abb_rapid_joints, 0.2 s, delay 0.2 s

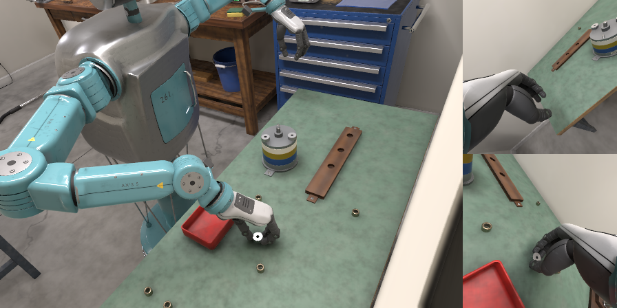R joints 107 72 -109 109 66 -45 37, 540 -341 17, 0 0 -100, 98 20 0, 15, tips 15 31 124, 24 62 125, 6 62 125. L joints 120 66 -92 130 77 -74 53, 468 225 168, 0 0 -100, -97 25 0, 27, tips 15 -26 125, 23 -68 126, 6 -68 126. Torso joints 234. Base. Camera 722 -700 606, -38 66 -65, 91 39 -14
T_ROB_R: MoveAbsJ [106.9,71.9,-108.7,109.3,65.7,-44.9,36.7], vmax, fine, tool0;
T_ROB_R: g_MoveTo 15.4;
T_ROB_R: Set_thumb [15.5,31.4,124.4];
T_ROB_R: Set_index [23.6,61.8,125.1];
T_ROB_R: Set_middle [6.1,61.8,125.2];
T_ROB_L: MoveAbsJ [120.4,65.9,-91.7,130.2,77.3,-73.7,53.2], vmax, fine, tool0;
T_ROB_L: g_MoveTo 27.0;
T_ROB_L: Set_thumb [15.0,-25.8,124.6];
T_ROB_L: Set_index [23.4,-68.1,125.8];
T_ROB_L: Set_middle [6.3,-67.6,125.5];
Set_torso [234.2];
Set_base [0.0,0.0,0.0];

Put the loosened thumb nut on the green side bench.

T_ROB_R: MoveAbsJ [107.0,72.0,-108.6,109.3,65.8,-45.0,36.7], vmax, fine, tool0;
T_ROB_R: g_MoveTo 21.5;
T_ROB_R: Set_thumb [15.4,28.0,124.4];
T_ROB_R: Set_index [23.7,65.8,125.0];
T_ROB_R: Set_middle [6.1,64.3,125.1];
T_ROB_L: g_MoveTo 27.2;
T_ROB_L: Set_thumb [15.0,-25.5,124.7];
T_ROB_L: Set_index [23.4,-67.9,126.0];
T_ROB_L: Set_middle [6.2,-67.4,125.7];
Set_base [-0.1,-0.2,0.0];
